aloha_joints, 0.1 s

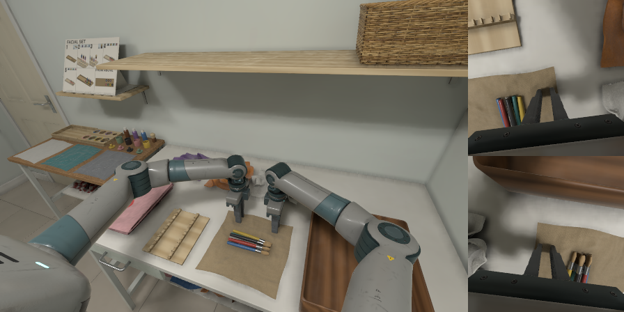R joints 79 21 -84 81 79 -90 -31, 680 -93 814, 0 0 -100, -100 1 0, 21. L joints 84 17 -92 77 85 -85 -30, 684 59 814, 0 0 -100, 100 -1 0, 21. Torso joints 643. Base. Camera 101 -190 1533, 77 33 -54, 36 -93 -7
[1.459, 0.299, -1.609, 1.350, 1.480, -1.477, -0.527, 0.17, 1.378, 0.372, -1.470, 1.408, 1.387, -1.570, -0.533, 0.16, 0.643, 0.000, 0.000, 0.000]

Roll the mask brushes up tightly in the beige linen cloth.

[1.458, 0.305, -1.609, 1.363, 1.479, -1.478, -0.519, 0.15, 1.376, 0.378, -1.470, 1.428, 1.383, -1.570, -0.521, 0.15, 0.643, 0.000, 0.000, 0.000]
